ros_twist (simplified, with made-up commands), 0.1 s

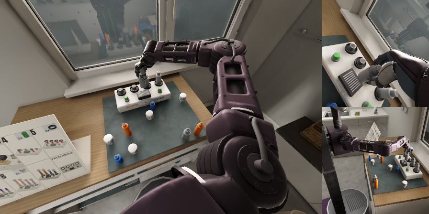R 606 -283 192, -1 0 -100, 100 8 -1, 28, tips 13 18 104, 21 58 105, 5 58 105, -8 34 48, -18 34 43. Base. Head -37 51. Camera 133 -58 593, 49 -37 -79, -60 -80 0

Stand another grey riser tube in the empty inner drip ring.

twist: {linear: {x: 0.198, y: 0.081, z: -0.027}, angular: {x: -0.03, y: 0.00, z: -0.05}}
gripper: {position: 0.013}
thumb: {thumb_x: 0.000, thumb_y: 0.000, thumb_z: 0.000}
index: {index_x: -0.009, index_y: -0.012, index_z: -0.003}
middle: {middle_x: 0.000, middle_y: 0.000, middle_z: 0.000}
ring: {ring_x: 0.000, ring_y: 0.000, ring_z: 0.000}
little: {little_x: -0.005, little_y: 0.016, little_z: -0.004}
cmd_vel: {linear: {x: 0.000, y: 0.000}, angular: {z: 0.00}}
head: {pan: 0.00, tilt: 0.00}
